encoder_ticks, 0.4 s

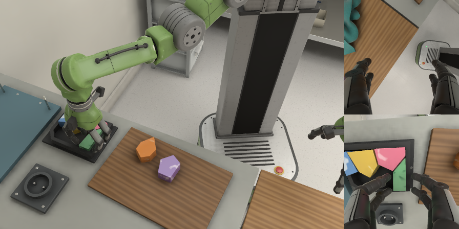R joints 56 11 42 46 41 -119 -78, 366 -625 48, 4 -4 -100, 48 88 -2, 43, tips 18 -30 147, 18 29 147, -18 30 147, -18 -31 147. L joints -22 15 26 79 122 156 145, 513 -17 126, 1 -16 -99, -99 -10 1, 126, tips 18 74 147, 18 -74 147, -18 -74 147, -18 74 147. Torso joints 795. Base. Camera 919 -422 852, -62 3 -79, 6 100 0
2691,2174,2530,2577,2510,696,1165,43,18,-30,147,18,29,147,-18,30,147,-18,-31,147,1800,2214,2346,2950,3439,3824,3698,126,18,74,147,18,-74,147,-18,-74,147,-18,74,147,795,0,0,2048

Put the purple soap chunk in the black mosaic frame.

2593,1859,2659,2886,2454,802,1235,65,18,-40,147,18,40,147,-18,40,147,-18,-40,147,1799,2215,2345,2949,3440,3823,3698,126,18,74,147,18,-74,147,-18,-74,147,-18,74,147,795,0,0,2048
